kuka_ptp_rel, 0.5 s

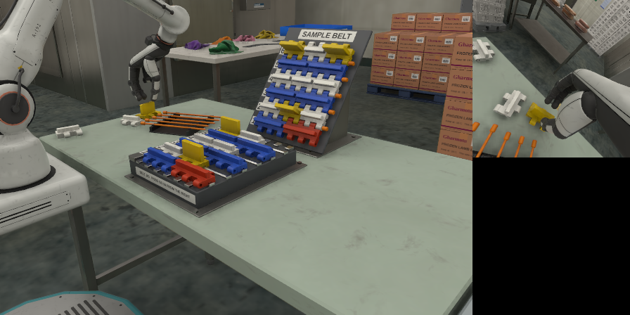R joints -12 30 85 15 85 -133, 590 251 80, -1 1 -100, -26 97 1, 34, tips 21 38 177, 34 94 178, 9 94 178, -14 57 94, -30 56 85. Torso joints 406. Base. Camera -164 -1003 402, 64 68 -37, 72 -69 -3

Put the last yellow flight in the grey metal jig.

PTP_REL {A1 -0.31, A2 1.77, A3 1.62, A4 1.90, A5 -3.46, A6 -1.10}
GRIP(20.0)
SET_thumb({thumb_x 0.8, thumb_y 8.2, thumb_z 0.0})
SET_index({index_x -0.7, index_y -8.7, index_z 0.1})
SET_middle({middle_x 0.0, middle_y -8.7, middle_z 0.0})
